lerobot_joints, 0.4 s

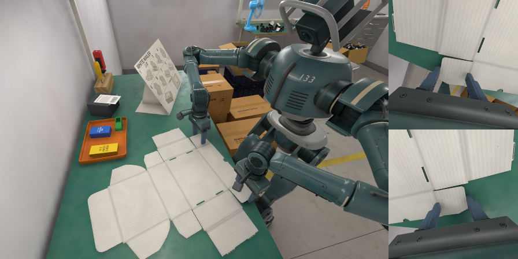R joints 83 47 -96 117 -98 78 -110, 388 -154 23, 0 7 -100, 1 -100 -7, 62. L joints 81 48 -94 117 -98 80 -109, 384 159 24, -2 -7 -100, 2 -100 7, 61. Torso joints 332. Base. Camera 736 383 632, -38 -64 -66, -87 49 3
{"right_j1.pos": 82.6, "right_j2.pos": 47.2, "right_j3.pos": -96.3, "right_j4.pos": 117.1, "right_j5.pos": -98.2, "right_j6.pos": 78.0, "right_j7.pos": -110.0, "right_grip.pos": 56, "left_j1.pos": 81.2, "left_j2.pos": 48.2, "left_j3.pos": -94.3, "left_j4.pos": 117.5, "left_j5.pos": -97.8, "left_j6.pos": 79.9, "left_j7.pos": -109.1, "left_grip.pos": 55, "t1.pos": 331.9, "forward.pos": 0.0, "left.pos": 0.0, "turn_left.pos": 0.0}

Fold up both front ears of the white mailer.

{"right_j1.pos": 85.1, "right_j2.pos": 45.3, "right_j3.pos": -93.9, "right_j4.pos": 117.6, "right_j5.pos": -94.7, "right_j6.pos": 80.3, "right_j7.pos": -108.3, "right_grip.pos": 55, "left_j1.pos": 83.7, "left_j2.pos": 46.4, "left_j3.pos": -91.9, "left_j4.pos": 118.0, "left_j5.pos": -94.4, "left_j6.pos": 82.2, "left_j7.pos": -107.5, "left_grip.pos": 54, "t1.pos": 331.8, "forward.pos": -0.1, "left.pos": 0.0, "turn_left.pos": 0.0}
